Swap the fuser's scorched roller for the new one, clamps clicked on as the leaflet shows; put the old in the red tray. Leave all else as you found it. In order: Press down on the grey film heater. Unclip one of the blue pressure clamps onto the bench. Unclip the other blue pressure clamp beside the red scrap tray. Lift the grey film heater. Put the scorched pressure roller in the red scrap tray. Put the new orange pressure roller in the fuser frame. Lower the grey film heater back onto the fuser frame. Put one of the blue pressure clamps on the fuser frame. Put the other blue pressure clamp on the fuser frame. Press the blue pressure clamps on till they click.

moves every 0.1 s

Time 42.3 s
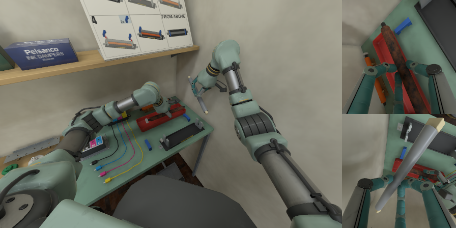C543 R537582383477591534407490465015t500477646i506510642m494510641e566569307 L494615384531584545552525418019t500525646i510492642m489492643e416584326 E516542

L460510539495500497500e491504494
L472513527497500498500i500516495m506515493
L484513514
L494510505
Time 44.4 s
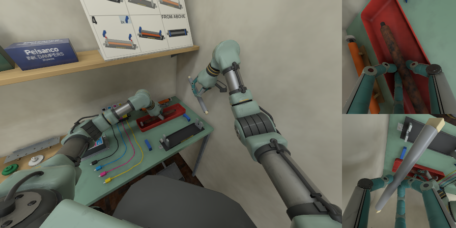C543 R537582383477591534407490465015t500477646i506510642m494510641e566569307 L483633394531586541555519419019t500525646i510492642m488492643e415592322 E516542

hold
L501498499t500487495i499506499m504506498
Lt500501500i499500500m501500500
Lt500502500i501499500m499500500
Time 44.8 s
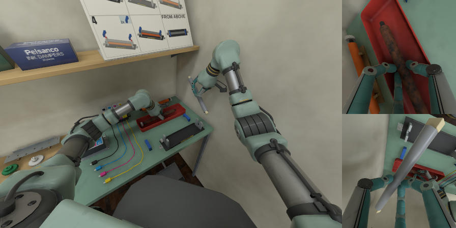C543 R537582383477591534407490465015t500477646i506510642m494510641e566569307 L483633394531586541555519419020t500525646i510491642m488491644e415592322 E516542

Lt500503500i503499500m498500499
Lt500502499i504498500m497499499
hold
Ri496487494m504490496 Lm498500500
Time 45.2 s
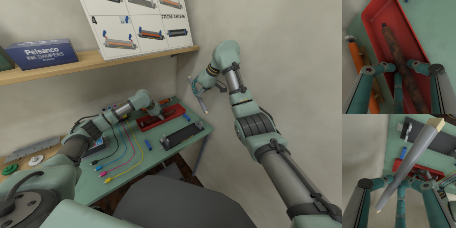C543 R537582383477591534407490465015t500477646i506510642m494510641e566569307 L483633395531586541555519419027t500529646i513490642m485489643e415592322 E516542

Li501500500
L500496498
L499491497
L498481497t500504501i508497503m493496502
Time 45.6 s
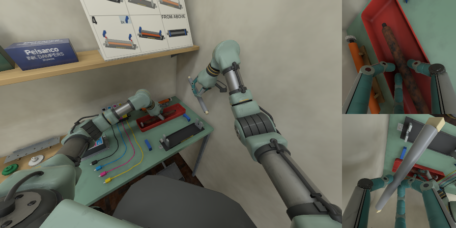C543 R537582383477591534407490465015t500477646i506510642m494510642e566569307 L483633394531586541555519419028t500529646i514490642m485490643e415592322 E516542

L496470496i510496504m491496503
L495463499500497500500t500502501i510496504m491496503
L495462504500491500500t500499500i507497502
L496468512501482501500m496498501
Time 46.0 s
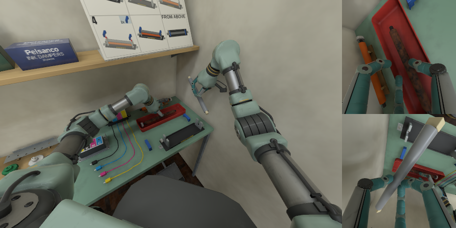C543 R537582383477591534407490465015t500477646i506510642m494510642e566569307 L482624395530586542557519420043t500532647i524486646m476486646e413587324 E516542

L496478519501474502500
L497487523501469503500
L497492524501466503500i501500500
L497495523501465503500
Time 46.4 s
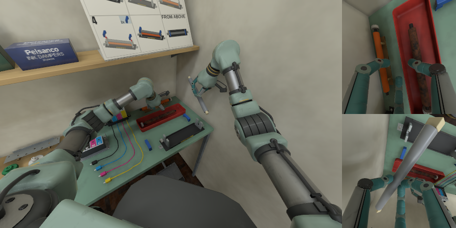C543 R537582383477591534407490465015t500477646i506510642m494510642e566569307 L480619401515586549577521440046t500531646i526485646m473484647e419583328 E516542

L497497523501464503500
L497497523501464503500
L498498522502463503500
L498499523502465503500
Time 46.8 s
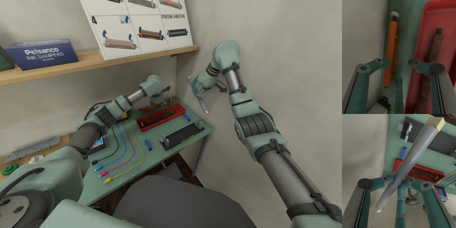C543 R537582383478591534407490465015t500477646i506510642m494510642e566569307 L479619408496586551592523467046t500531646i527485646m473484647e431581332 E516542

L497502524502467503500
L497502523501472502500
L497503517501479502500
L498501510501487501500
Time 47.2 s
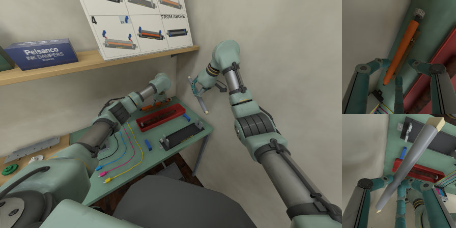C543 R537582383477591534407490465015t500477646i506510642m494510642e566569307 L477620416476585546597526502046t500531646i527485646m473484647e445578335 E516542

L499500504501493501500
hold
hold
hold
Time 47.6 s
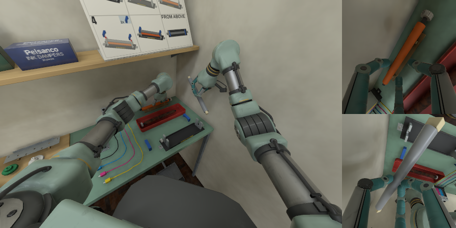C543 R537582383477591534407490465015t500477646i506510642m494510642e566569307 L476620418472585545596527508046t500531646i527485646m473484647e449577335 E516542

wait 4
L500498496
hold
hold
hold
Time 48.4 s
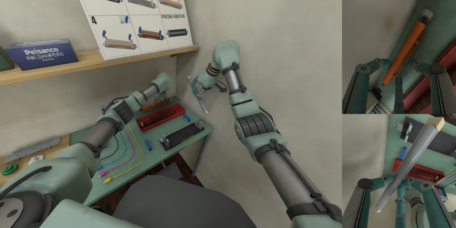C543 R537582383477591534407490465015t500477646i506510642m494510642e566569307 L476620417472585545596527508046t500531646i527485646m473484647e449577335 E516542

hold
L500502499
L499507501499499499500
L496516503498499498500
L494523506496499498500
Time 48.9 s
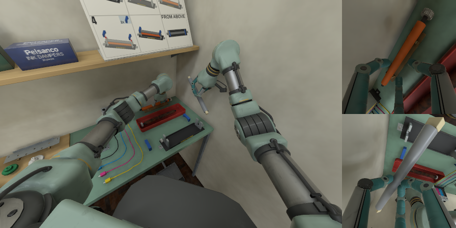C543 R537582383477591534407490465015t500477646i506510642m494510642e566569307 L476622418473585545596526509046t500531646i527485646m473484647e450578335 E516542

L493526507
L493525507497500498500
L495519505
L496513503t500496500i497502500m504502500
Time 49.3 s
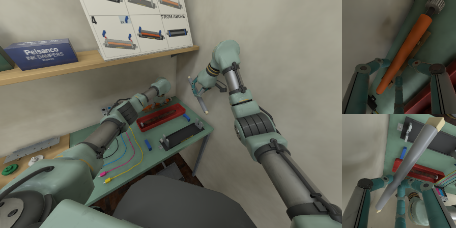C543 R537582383477591534407490465015t500477646i506510642m494510642e566569307 L474630421474587541597525508046t500531646i527485646m473484647e453578335 E516542

L497507501t500489500i491505500m509506500
L498504500t500495499i493504498m507504498
Lt500498500i498501500m502502500
Lt500499499i498501499m502501499
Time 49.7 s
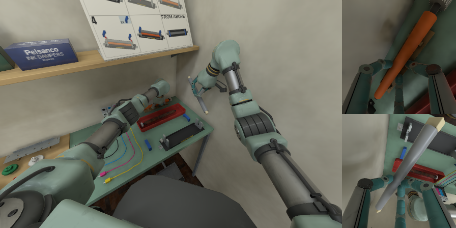C543 R537582383477591534407490465015t500477646i506510642m494510642e566569307 L473633422475588541597524508033t500524646i522488646m479488646e455578335 E516542

Lt500490497i487507495m512507495
Lt500483493i478513489m521512489
Lt500486494i480511490m518509491
Li480513489m513504494
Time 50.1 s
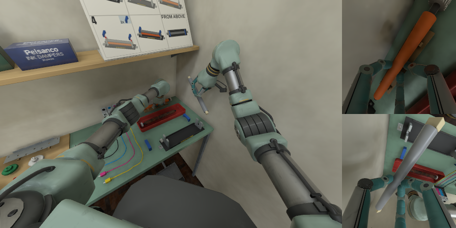C543 R537582383477591534407490465015t500477646i506510642m494510642e566569307 L473633422475588541597524508023t500519645i521487646m487496643e455578335 E516542

Lt500488495i480513490m512503495
Lt500486494i477514488m514504493
Lt500485492i475515485m516506490
Lt500484492i473516484m517506489
hold
